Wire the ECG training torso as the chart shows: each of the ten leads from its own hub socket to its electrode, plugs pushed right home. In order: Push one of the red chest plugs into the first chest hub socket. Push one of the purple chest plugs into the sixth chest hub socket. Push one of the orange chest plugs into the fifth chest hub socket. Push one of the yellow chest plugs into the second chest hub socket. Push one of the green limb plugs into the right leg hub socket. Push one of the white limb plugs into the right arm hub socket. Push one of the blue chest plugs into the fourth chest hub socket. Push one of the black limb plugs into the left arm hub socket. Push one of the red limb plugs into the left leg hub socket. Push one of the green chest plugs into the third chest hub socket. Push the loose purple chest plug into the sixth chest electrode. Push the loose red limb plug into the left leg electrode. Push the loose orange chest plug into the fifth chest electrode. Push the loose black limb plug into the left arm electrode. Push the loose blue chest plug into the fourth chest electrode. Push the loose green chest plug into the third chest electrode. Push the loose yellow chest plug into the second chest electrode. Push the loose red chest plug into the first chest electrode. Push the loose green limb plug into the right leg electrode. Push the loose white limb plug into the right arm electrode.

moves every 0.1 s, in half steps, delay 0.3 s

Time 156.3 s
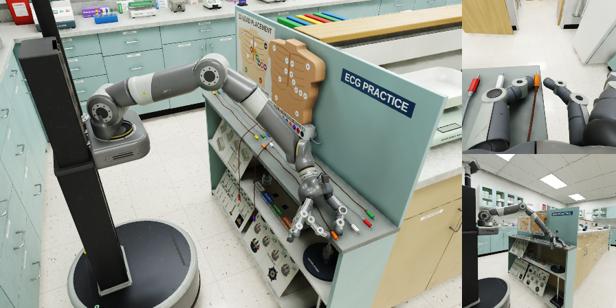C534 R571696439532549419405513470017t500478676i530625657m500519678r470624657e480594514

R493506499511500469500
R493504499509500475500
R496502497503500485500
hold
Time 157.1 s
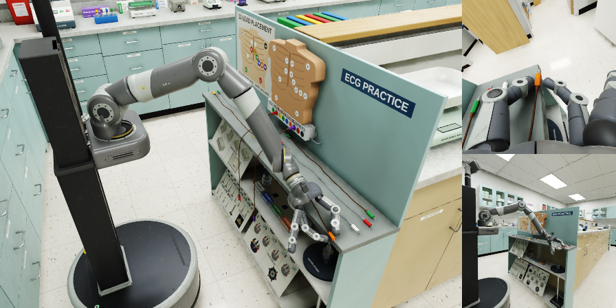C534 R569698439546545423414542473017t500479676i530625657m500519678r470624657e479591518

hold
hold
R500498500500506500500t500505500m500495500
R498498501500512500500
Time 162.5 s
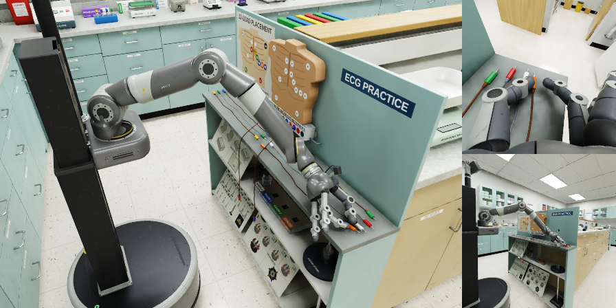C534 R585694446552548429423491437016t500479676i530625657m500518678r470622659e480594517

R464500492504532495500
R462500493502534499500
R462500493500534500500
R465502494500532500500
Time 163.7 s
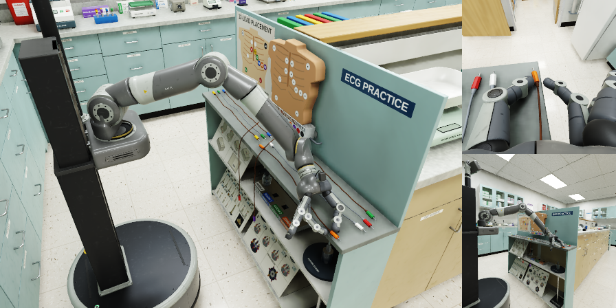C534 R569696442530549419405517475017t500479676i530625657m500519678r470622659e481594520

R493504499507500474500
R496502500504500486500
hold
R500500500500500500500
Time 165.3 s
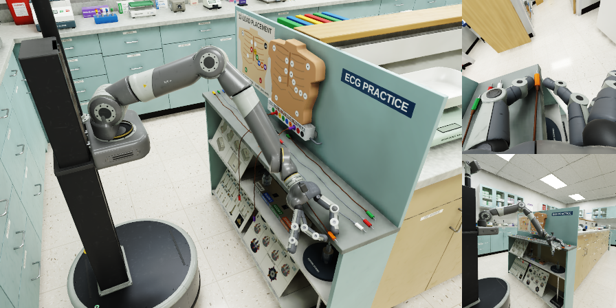C534 R569697439548545424414542470017t500478675i530625657m500519678r470622659e480592525

Rt500503500m500497500r500502498
Rt500504500m500496500
Rt500499500m500496500
Rm500496500r500503497
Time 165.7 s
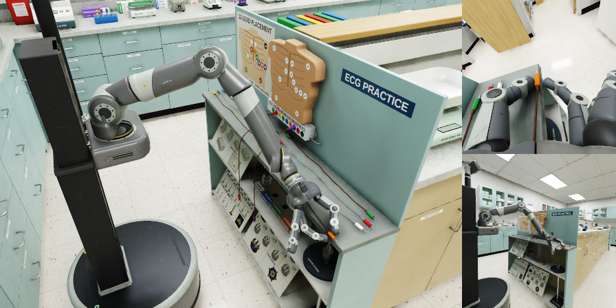C534 R569697439548545424414542471017t500479675i530625657m500519678r470622659e480592525

Rt500498500m500496500
Rm500496500
Rm500495500
Rm500495500
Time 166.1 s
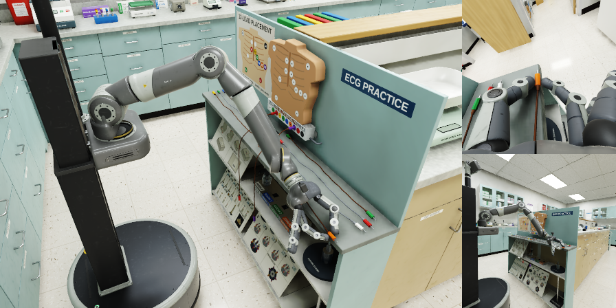C534 R569697439548545424414542471012t500478675i530625657m500513678r470621660e480592525

Rt500509497i500498501m500486494r500502498
Rt500520492i500495505m500473484r500499501
Rt500525488i500491507m500466478r500495504
Rt500525489i500491507r500493505
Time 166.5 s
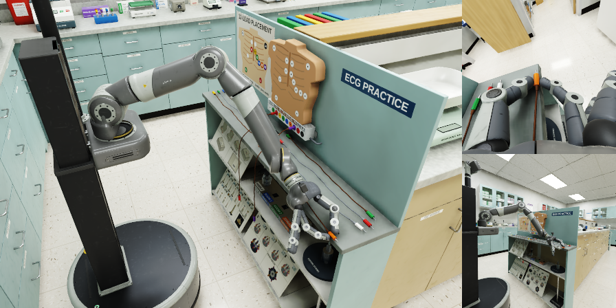C534 R569698439548545424414542471009t500478676i530625657m500510679r470621661e480592525

Rt500526488i500492506m500465478r500492506
Ri500492505m500464477r500492505
Rt500526488i500493505r500492505
Ri500493504m500463476r500494504
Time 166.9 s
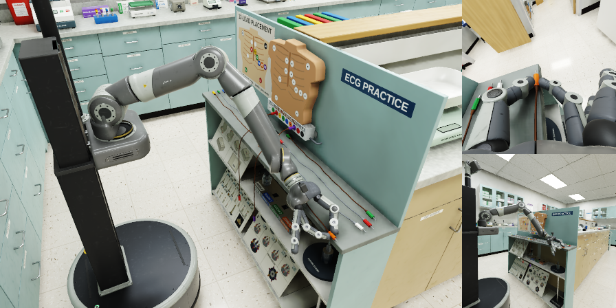C534 R569697439548545424414542471005t500480675i530614666m500508677r470614666e480592525

Rt500527487i500494504m500462475r500493504
Ri500497502r500495503
Ri500497501
Ri500499500r500498501
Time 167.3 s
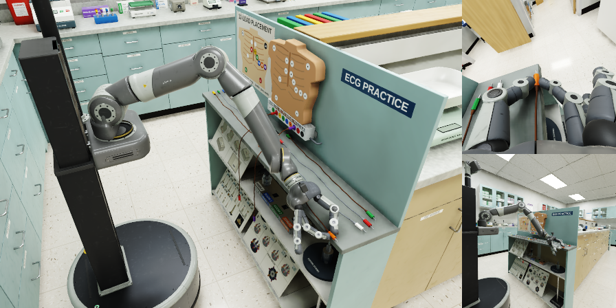C534 R569697439548545424414542471005t500481675i530605672m500508677r470606671e480592525

hold
R501496502i500497501
R501480506i500496502r500498500
R503458514498498501500i500495502
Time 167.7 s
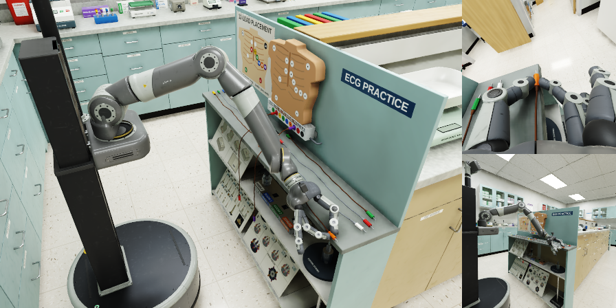C534 R569697439548545424414542471005t500481675i530602673m500508677r470601674e480592525

R505430522497498504500i500496502r500497501
R508410528494496505500i500496501r500496502
R510398531494496505500
R508396532494498505500
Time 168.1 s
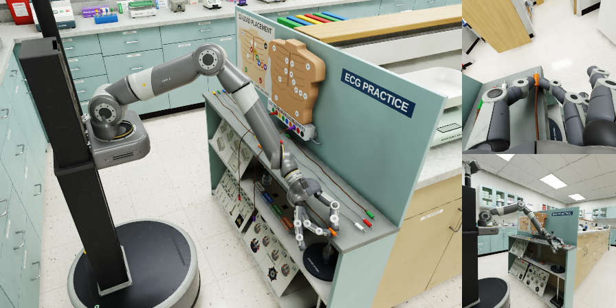C534 R569689442548544425414541469005t500481675i530597675m500508677r470598675e477585527

R509396534494496505500
R511396533494496505500
R511394533494498505500
R510394531493498504500
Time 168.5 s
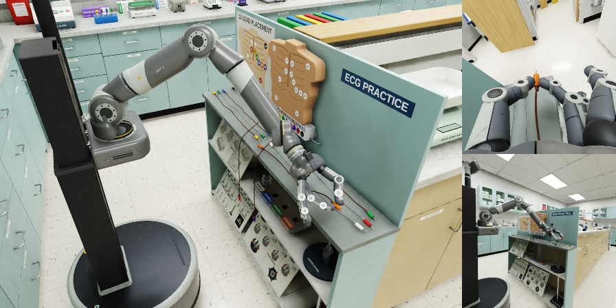C534 R571669448549543424414536465005t500481675i530594676m500508677r470594677e468571530

R510396531493496504500
R510396531494496505500
R509396534494496505500
R509396534494496505500
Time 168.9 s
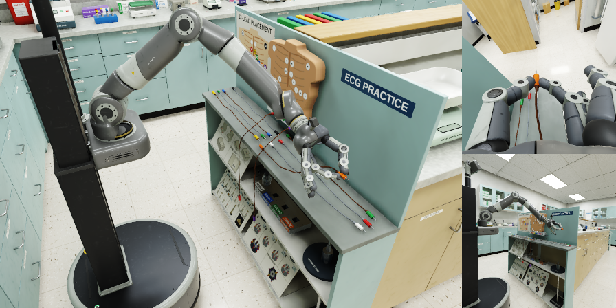C534 R573645456550541423413531461005t500481675i530594676m500508677r470594677e459560530

R511396533493496504500
R510396531493496504500
R510396531494496505500
R508396528496498505500
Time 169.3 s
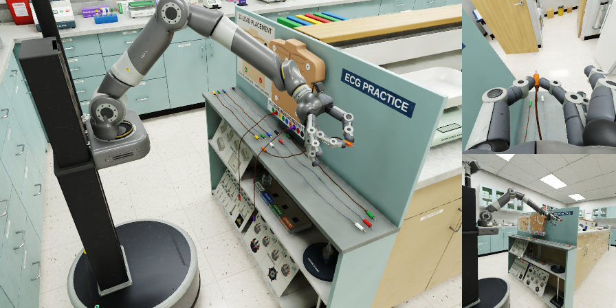C534 R575622463551539423414525456005t500481675i530594676m500508677r470594677e451552530

R507408521495498503500
R505422513495496503500
R504428507496496502500
R502432504496498502500
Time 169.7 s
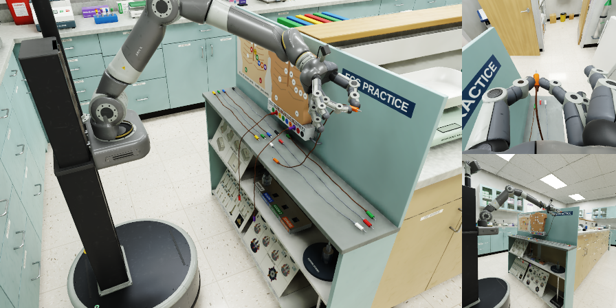C534 R577597470551538423414520453005t500481675i530594676m500508677r470594677e446548529

R501434502496498502500
R498434501496498502500
R494434501495498503500
R486436503493496504500
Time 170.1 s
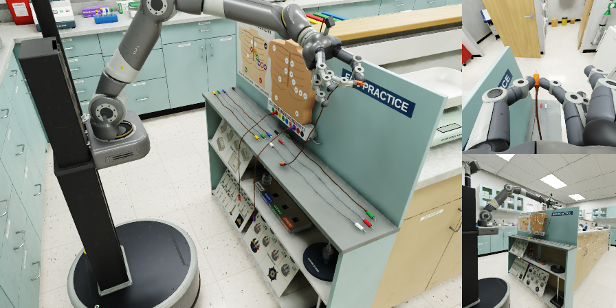C534 R577583471552537423415517450005t500481675i530594676m500508677r470594677e443546528

R468444508490494507500
R445452511489490508500
R420468520483486511500
R401484523481486515500
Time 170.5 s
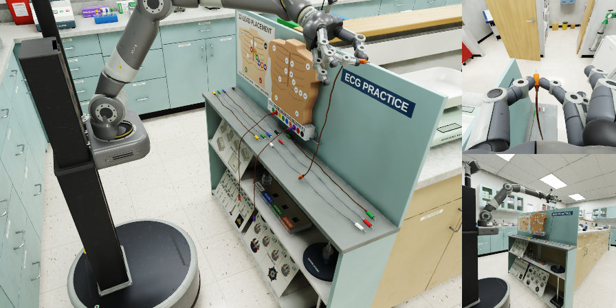C534 R575569472553535423416512447005t500481675i530594676m500508677r470594677e438543527

R393492525482486516500
R394498526482484516500
R400516532481486515500
R413538541481488515500
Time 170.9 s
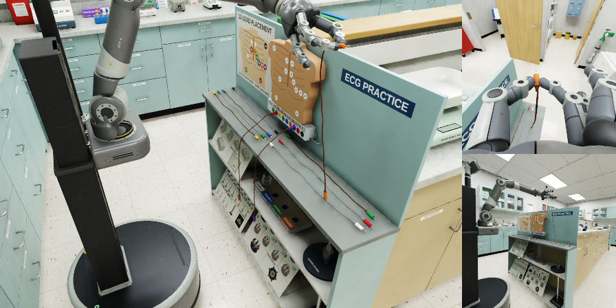C534 R556563476558530424421496438005t500481675i530594676m500508677r470594677e414533525

R440564550485490515500
R462582556488494511500
R474592559489496510500
R479596559489496510500
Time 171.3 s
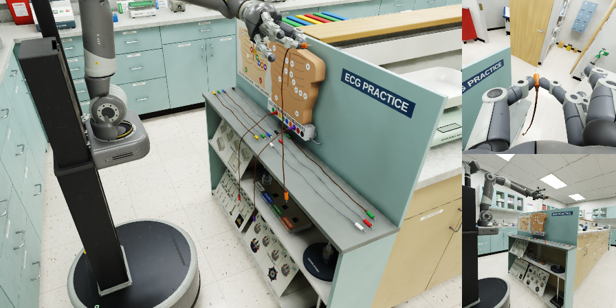C534 R536568484564525427431479431005t500481675i530594676m500508677r470594677e395529522

R478594557490496507500
R478594557490496507500
R478592557489496510500
R478592557489494510500
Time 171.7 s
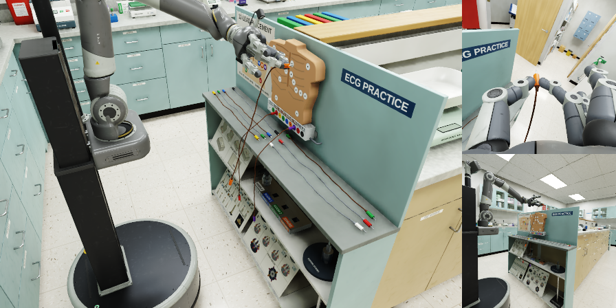C534 R529590499566523428436467431005t500481675i530594676m500508677r470594677e399530524

R478592557490494507500
R478592557490496507500
R479592559491496509500
R479592559489494510500
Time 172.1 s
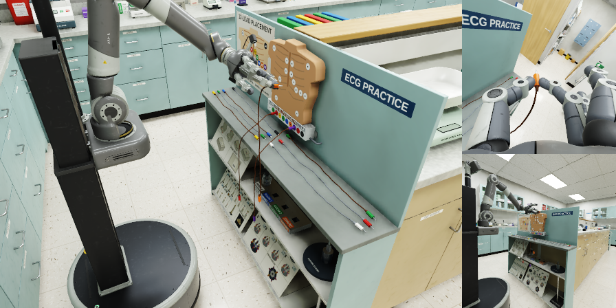C534 R525608510567521429441458431005t500481675i530594676m500508677r470594677e409532530

R477590555489494508500e567530546
R477590555490494507500
R478592557490494507500
R479590559489492508500
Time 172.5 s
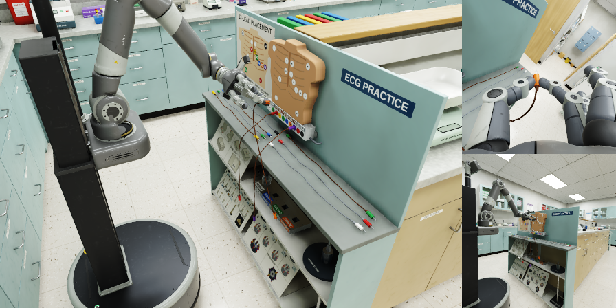C534 R520629523569520430446449433005t500481675i530594676m500508677r470594677e423537541

R484586556487484509500
R488578549484478508500
R492562540484472508500
R500546534484468508500
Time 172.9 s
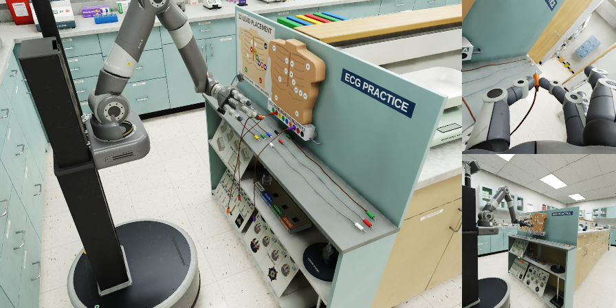C534 R515649536572518433454440434005t500481675i530594676m500508677r470594677e436548555

R502536526486466507500e523522510
R504532525485464506500e523520506
R506530524485464506500e521520505
R509530525485466506500e522520504
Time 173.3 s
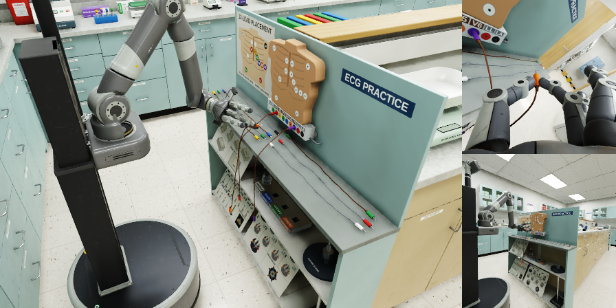C534 R514661545584514448472430435005t500481675i530594676m500508677r470594677e442556562

R512530527485466506500
R520530530483466507500
R536526535485468506500
R553524540489472506500
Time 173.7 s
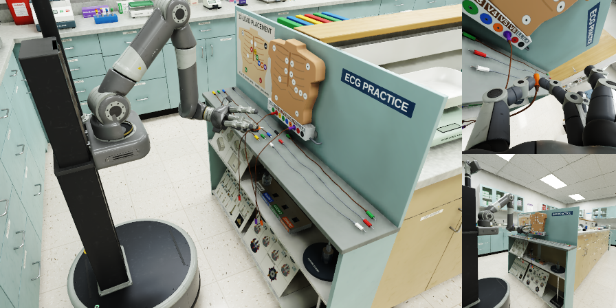C534 R516668551594514470492421439005t500481675i530594676m500508677r470594677e447561564

R564518541491480505500
R569512541493486504500
R569508536496490502500e520510483
R565504529
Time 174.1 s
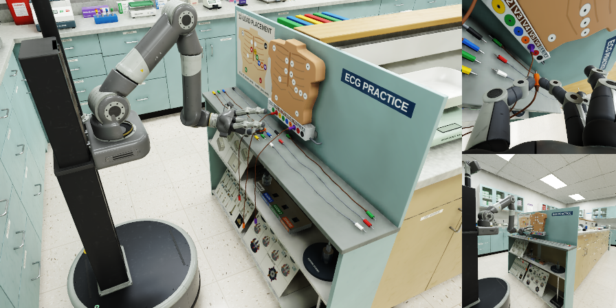C534 R525675560598515490508415448005t500481675i530594676m500508677r470594677e453566563

R555500523501498502500
R542498519
R523498510
hold
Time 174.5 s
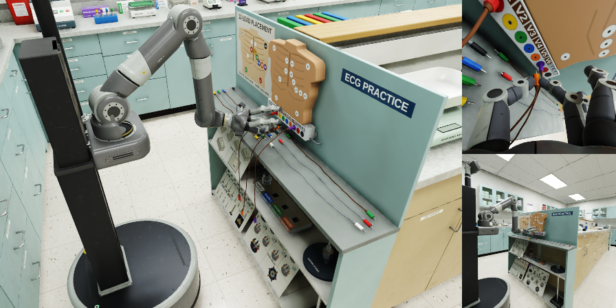C534 R540676568599516495511414451005t500481675i530594676m500508677r470594677e456569561

hold
hold
hold
hold
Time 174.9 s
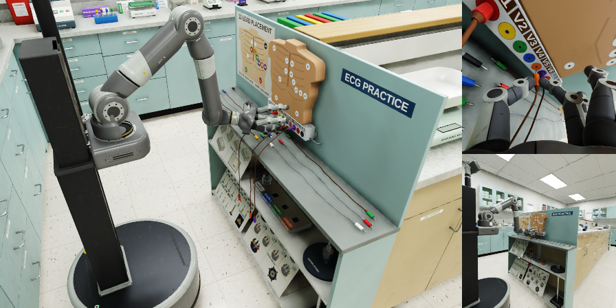C534 R544676570599516495512414450005t500481675i530594676m500508677r470594677e457569561

Ri500506498r500507497
Ri500516492r500517491
Ri500517491r500517490
Ri500516490r500516489
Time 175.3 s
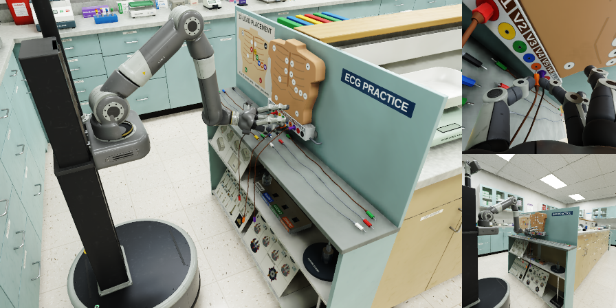C534 R544676570599516495512414450005t500481675i530594676m500508677r470594677e457569561

Ri500515489r500515488
Ri500514488r500513489
hold
Rr500504497
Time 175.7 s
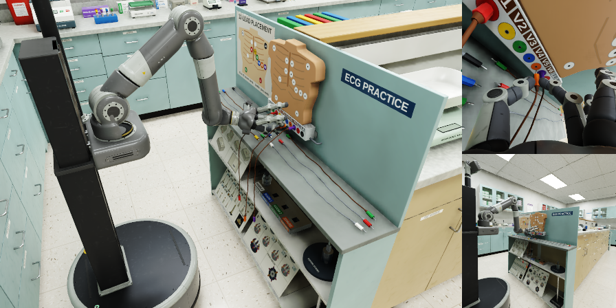C534 R544676570599516495512414450005t500481675i530614665m500508677r470614665e457569561

hold
hold
hold
hold
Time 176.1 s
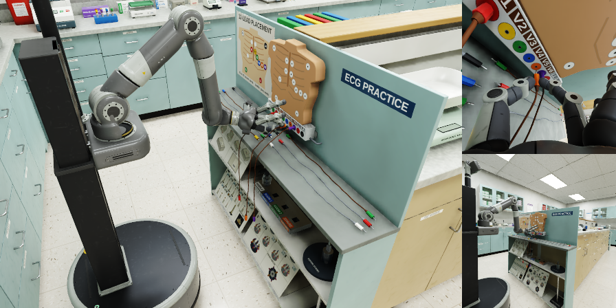C534 R544676570599516495512414450005t500481675i530626655m500508677r470625656e457569561

hold
hold
hold
hold
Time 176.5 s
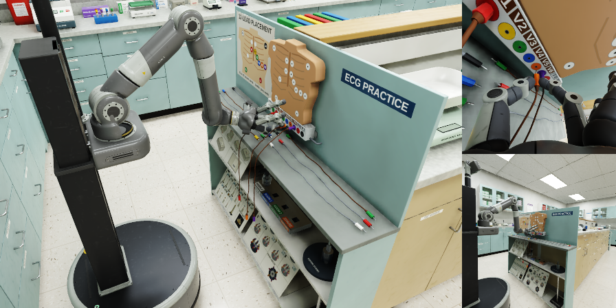C534 R544676570599516495512414450005t500481675i530626655m500508677r470625656e457569561

hold
hold
hold
hold
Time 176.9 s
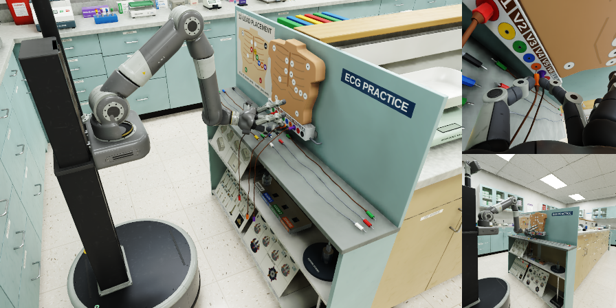C534 R544676570599516495512414450005t500481675i530626655m500508677r470625656e457569561

hold
R503500501
R505500502
R508500503498500501500
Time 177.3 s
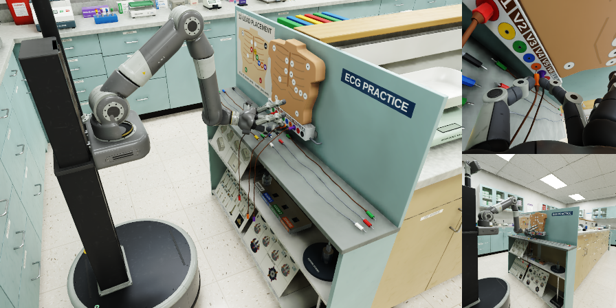C534 R544676570599516495512414450005t500481675i530626655m500508677r470625656e457569561

R510500502
R510500502
R511500503
R510500506
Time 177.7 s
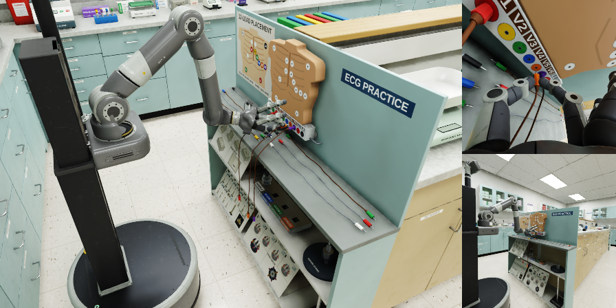C534 R545676570598517495512414451005t500481675i530626655m500508677r470625656e457569560

R509500504
R508500503
hold
hold
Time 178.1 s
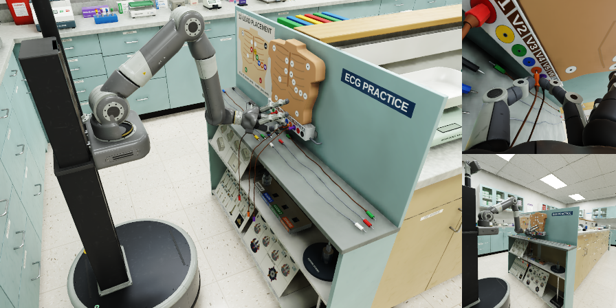C534 R547676571598517495512414451005t500481675i530626655m500509677r470625656e457570561

hold
R506500503
R512500505
R514498506
R514500506
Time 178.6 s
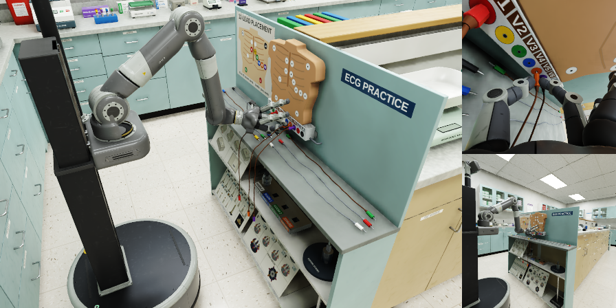C534 R548677571598517495512414451004t500481675i530626655m500509677r470625656e458570561

R518500509
R521500509
R521498509
hold
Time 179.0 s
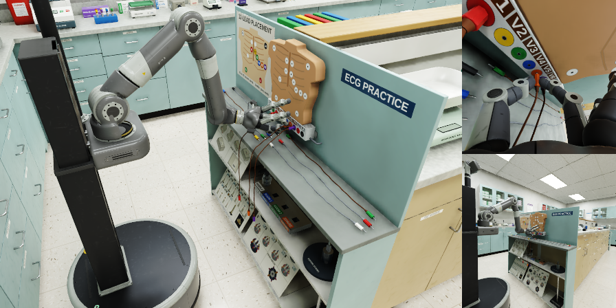C534 R549677572598517495512414451004t500481674i530626655m500509677r470625656e458570561

hold
R514500504
hold
hold
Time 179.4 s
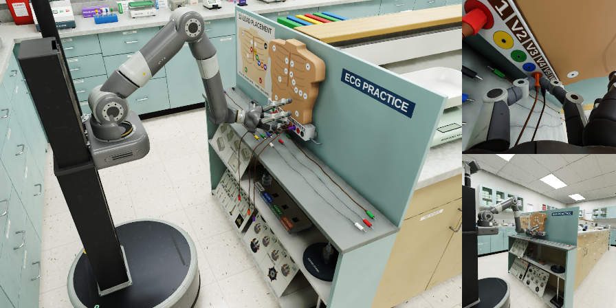C534 R550676572598517495513414451004t500482674i530626655m500509677r470625656e458570561

hold
R511500503t500515494m500477488r500501500
R508500503t500501499m500497499
R507500501t500499500m500501500r500499500
R503498501t500497500m500502500r500499500
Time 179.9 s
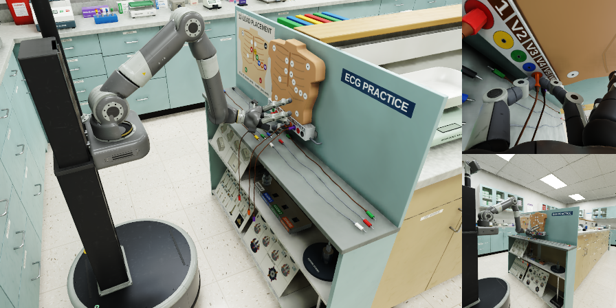C534 R550676572598517495513414451004t500482674i530626655m500509677r470625656e458570561

R484496499t500496500m500502500r500502498
R461490495m500502500
R442470488505500502500
R430450487514498504500t500500501i500499501m500507500
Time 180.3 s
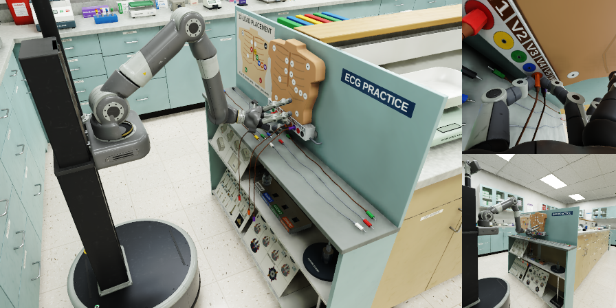C534 R550676572598517495512414451010t500479674i530626655m500512677r470622660e457570561

R425440499517498507500t500501501r500502498
R422444519519498510500m500506500
R427460550515498512500t500500501i500499501
R434478573511498512500
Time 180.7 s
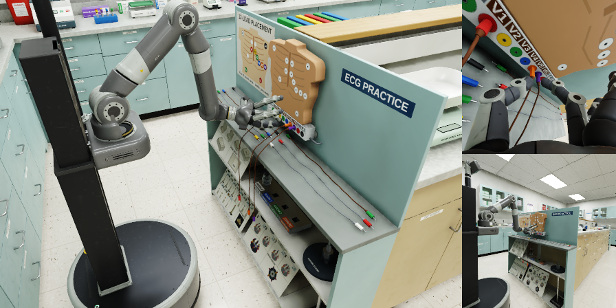C534 R534667571598520498516419444018t500477675i530625656m500518677r470624657e447557557

R439490586509498513500r500502498e458476506
R441494590509498513500
R443494589509498513500
R443494589507496514500
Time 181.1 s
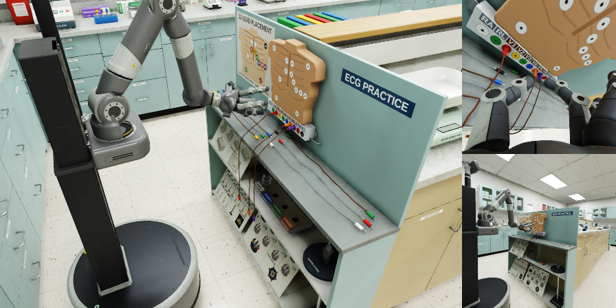C534 R521661583596528502523426437021t500477676i530625656m500521678r470624658e435548556

R445494588507496512500
R444494586507498512500
R443496589507498514500
R443496589509498513500
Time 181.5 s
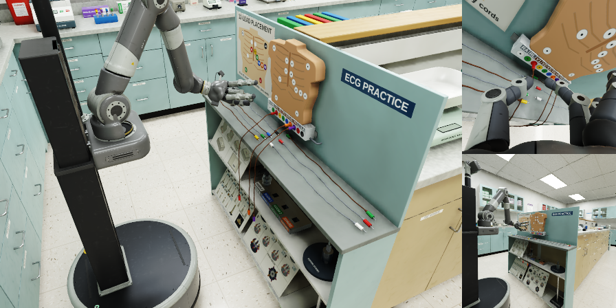C534 R508660602593537506531433433021t500477676i530625656m500521678r470623658e427545559

R442502587509498513500e491506518
R442510587512498514500
R445516585512502514500
R445522585515502515500
